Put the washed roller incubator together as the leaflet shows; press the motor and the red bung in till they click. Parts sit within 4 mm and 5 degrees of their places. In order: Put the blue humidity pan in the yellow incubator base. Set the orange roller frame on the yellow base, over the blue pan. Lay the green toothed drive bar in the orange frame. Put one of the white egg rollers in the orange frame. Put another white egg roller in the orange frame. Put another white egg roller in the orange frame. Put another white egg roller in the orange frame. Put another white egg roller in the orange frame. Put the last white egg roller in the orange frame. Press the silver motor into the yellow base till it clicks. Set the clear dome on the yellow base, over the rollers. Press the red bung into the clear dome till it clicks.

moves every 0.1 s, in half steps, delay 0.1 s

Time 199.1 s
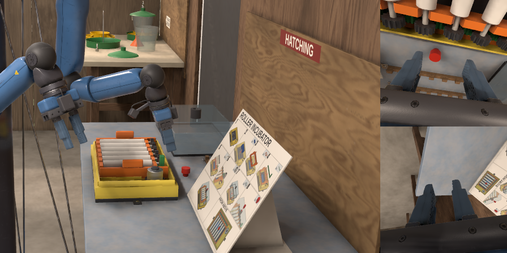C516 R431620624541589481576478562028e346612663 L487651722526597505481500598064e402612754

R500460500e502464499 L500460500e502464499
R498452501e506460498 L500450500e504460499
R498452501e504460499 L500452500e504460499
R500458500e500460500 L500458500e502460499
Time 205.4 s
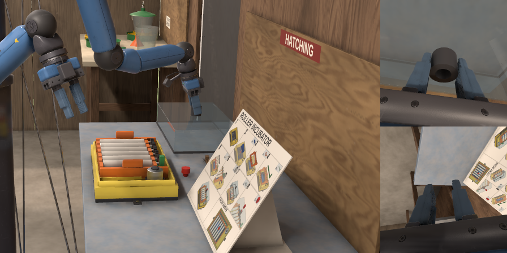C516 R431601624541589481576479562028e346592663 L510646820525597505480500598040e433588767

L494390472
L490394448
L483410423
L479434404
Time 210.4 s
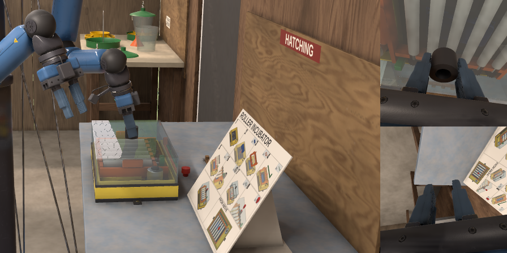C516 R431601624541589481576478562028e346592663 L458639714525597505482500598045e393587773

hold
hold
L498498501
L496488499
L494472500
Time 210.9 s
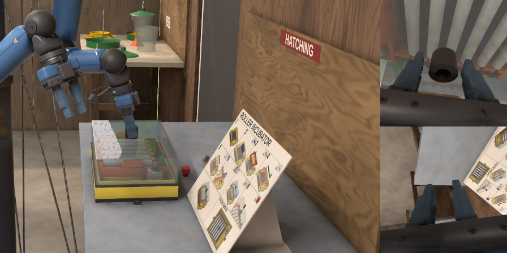C516 R431601624541589481576478562028e346592663 L458639714525597505482500598060e393587773

L498452501500498500500
L511440502496490501484
L550452510489468504500
L591476519483448506500
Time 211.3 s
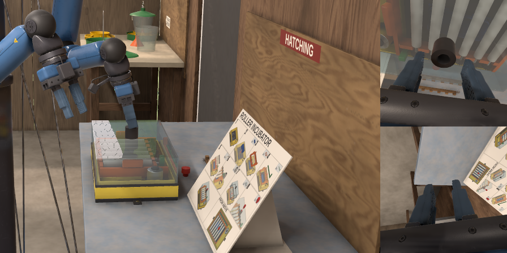C516 R431601624541589481576478562028e346592663 L458629714525597504479501598060e393588772

L612492524477432508500
L617500524474420511500
L612514524476412515500
L604532523478410516500
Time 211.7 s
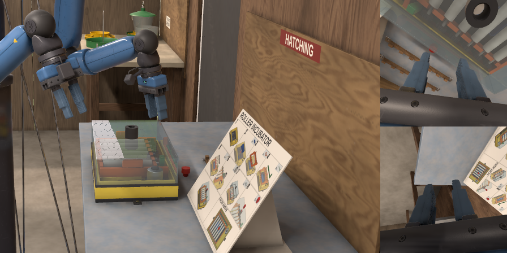C516 R431601624541589481576478562028e346592663 L484627719516599497429513569044e407592751

L583562517479412518500
L555592510481414517500
L527610503487422517500
L506614498491434516500
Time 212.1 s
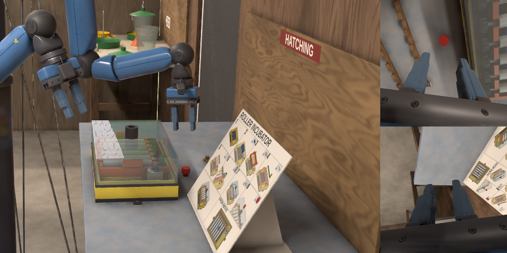C516 R431601624541589481576478562028e346592663 L499640723507599490402508516044e418592748

L496594495493458509500
L496562495497482503500
L497532497
hold
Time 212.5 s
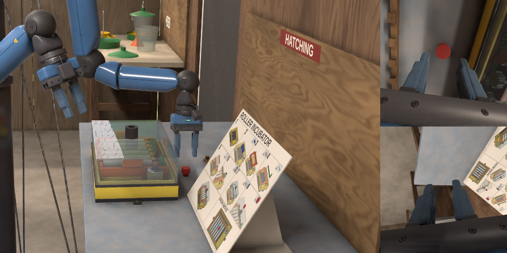C516 R431601624541589481576478562028e346592663 L500660722502599487402499482044e421592747

hold
L500500500
hold
L501506497
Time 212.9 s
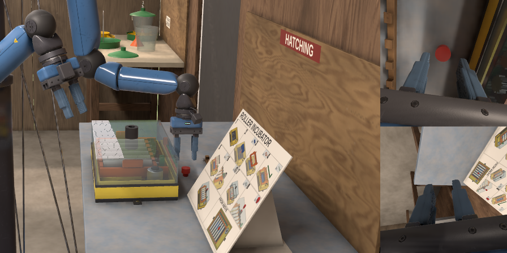C516 R431601624541589481576478562028e346592663 L500661722502599487402500482044e421592747

L501516496
L502528495499500498500
L502538495
L502534493
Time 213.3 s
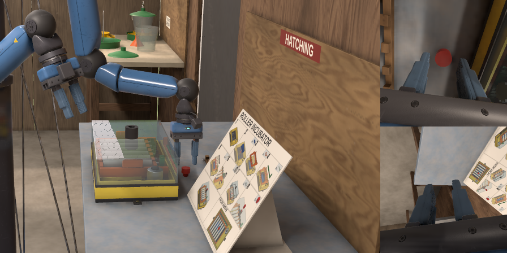C516 R431601624541589481576478562028e346592663 L500665721503599487402500482044e422592747

L501522496500500500460
L499512498500500500460
L500504500500500500460
hold
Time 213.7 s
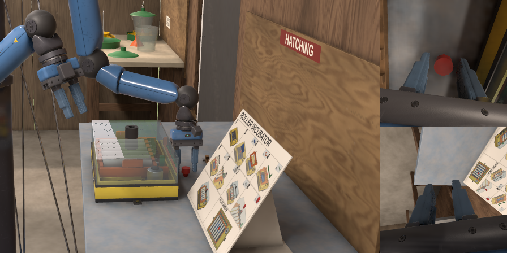C516 R431601624541589481576478562028e346592663 L501670721503599487402500482044e423592747

hold
L500498500500500500467
hold
L500494500
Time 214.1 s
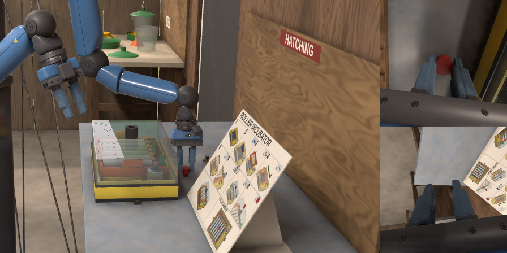C516 R431601624541589481576478562028e346592663 L501670721503599487402500482026e424592747

L500484500
L498466501
L498448501
L497424499500496500500
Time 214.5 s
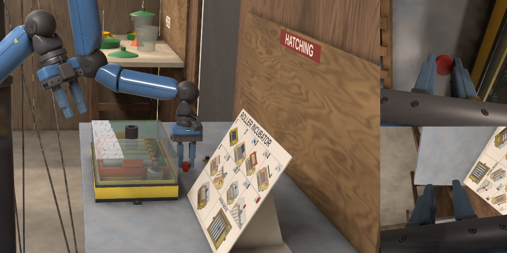C516 R431601624541589481576478562028e346592663 L500663721503599487402501482025e422592747

L495402498498492501500
L486388496498490501500
L478384497500488500500
L464390494500488500500
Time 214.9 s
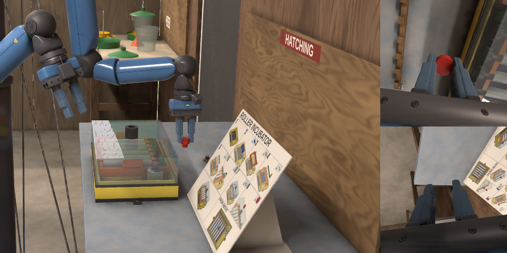C516 R431601624541589481576478562028e346592663 L498642720504599486403501476025e419592748

L448398491499486498500
L423420487499486498500
L401448484497486499500
L388476482499486503500
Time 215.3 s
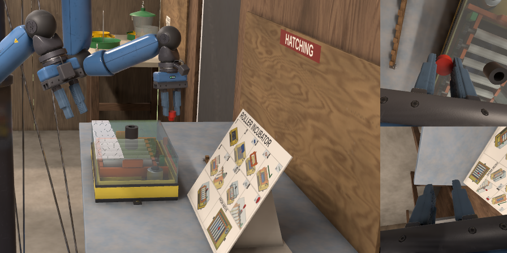C516 R431601624541589481576478562028e346592663 L482622717508599486406503465025e407592751

L383494482499488504500
L397510484501492504500
L419522488501494504500
L453530493
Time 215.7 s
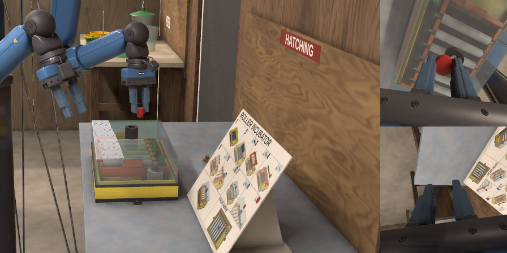C516 R430601624541589481576478562028e346592663 L461622714507599488409502459026e394590760

L484530497499498503500
L497520499
R500500500
hold
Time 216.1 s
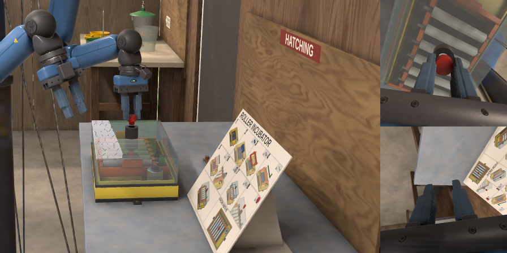C516 R431601624541589481576478562028e346592663 L458627713506599487410500457026e390588765

hold
L500502500
L500508500
L500512500
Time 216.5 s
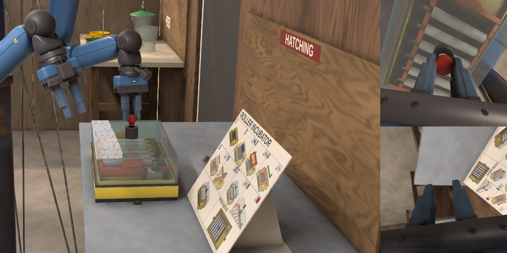C516 R431601624541589481576478562028e346592663 L457628713506599487410500457026e390588765

L500516500
L500518500
L498518501
L498522501
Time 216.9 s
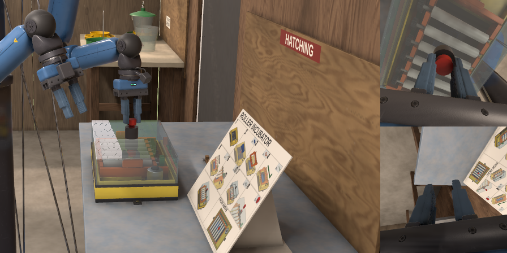C516 R431601624541589481576478562028e346592663 L458630713506599487410500457026e389588765

L498526501
L500532500
L500538500
hold
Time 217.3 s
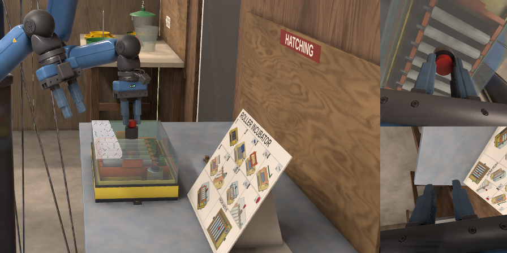C516 R430601625541589481576478562028e346592663 L458631713507599487410501457026e389588765

hold
L498522501
L498512501
L498504501
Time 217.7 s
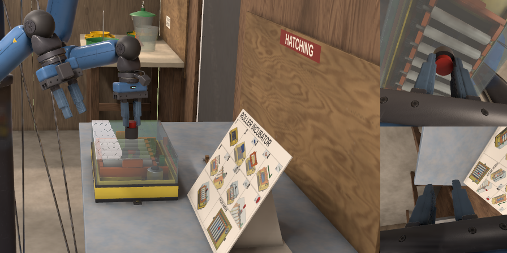C516 R430601624541589481576478562028e346592663 L458632713507599487410501457026e389588765

L498498501
hold
L498500501
hold
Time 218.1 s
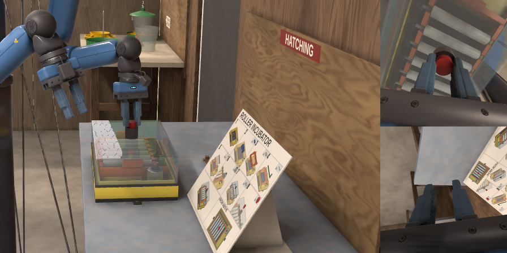C516 R431601624541589481576478562028e346593663 L458632713506599487410500457026e389588765

hold
L500500500
hold
L500500500500500500516
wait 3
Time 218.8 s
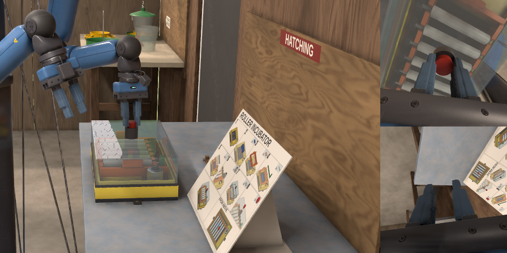C516 R431601624541589481576478562028e346592663 L457632713506599487410500457026e389588765

hold
hold
L500498500
L498490501
L500480500
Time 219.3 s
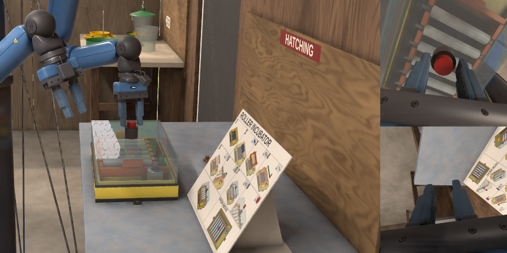C516 R431601624541589481576478562028e346592663 L457632713506599487410500457042e389588765

L506470487500502500500
L516464469499506496528
L533470437495514487500
L547478411491520480500
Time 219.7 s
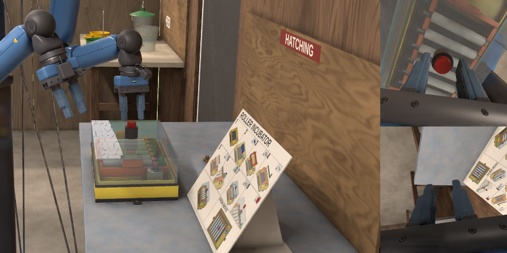C516 R431601624541589481576478562028e346592663 L460625709509599486408502460043e396590763

L553484403490524478500
L548486409493522479500
L535488432495516485500
L519492459497508492500
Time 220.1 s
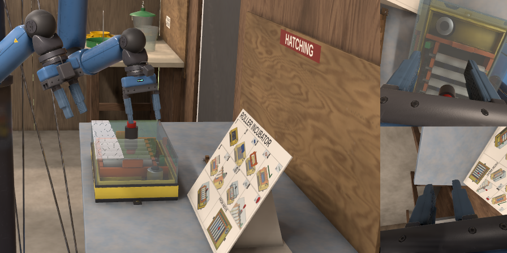C516 R431601624541589481576478562028e346592663 L470622690520596479404514474070e405592757

L509496482
hold
hold
hold
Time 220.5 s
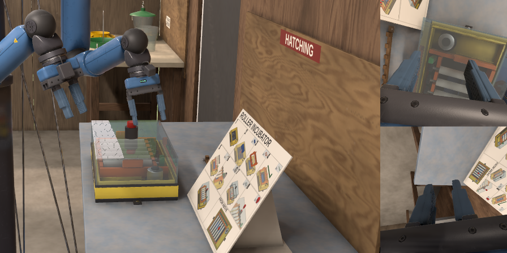C516 R431601624541589481576478562028e346592663 L473621685522595477404517477070e408592753

hold
hold
hold
hold
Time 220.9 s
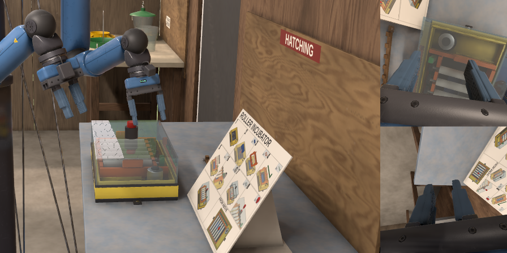C516 R431601624541589481576478562028e346592663 L473621685522595477404517477070e408592754

hold
hold
hold
hold
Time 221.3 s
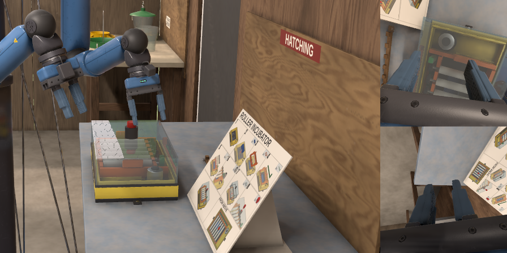C516 R431601624541589481576478562028e346592663 L473621685522595477404517477070e408592754

done
